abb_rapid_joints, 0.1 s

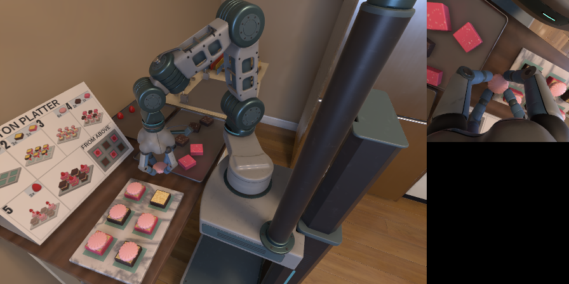R joints 61 -108 3 126 0 52 -28, 340 71 88, 0 -1 -100, 26 97 -1, 40, tips 0 -28 157, 29 0 157, 0 31 157, -30 0 157. Torso joints 578. Base. Camera 19 500 645, 24 -72 -66, -93 -36 5
MoveAbsJ [60.7,-108.4,2.7,125.8,0.5,51.8,-27.7], vmax, fine, tool0;
g_MoveTo 40.0;
Set_thumb [0.0,-28.1,156.9];
Set_index [28.7,0.0,157.4];
Set_middle [0.0,30.9,157.3];
Set_ring [-30.1,0.0,157.3];
Set_torso [577.6];
Set_base [0.0,0.0,0.0];

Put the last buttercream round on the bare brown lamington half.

MoveAbsJ [55.5,-113.2,4.1,124.6,-0.3,51.2,-19.9], vmax, fine, tool0;
g_MoveTo 25.5;
Set_thumb [0.0,-22.8,154.9];
Set_index [18.9,0.0,153.5];
Set_middle [0.0,21.1,153.4];
Set_ring [-20.5,0.0,153.5];
Set_base [0.1,0.0,0.0];
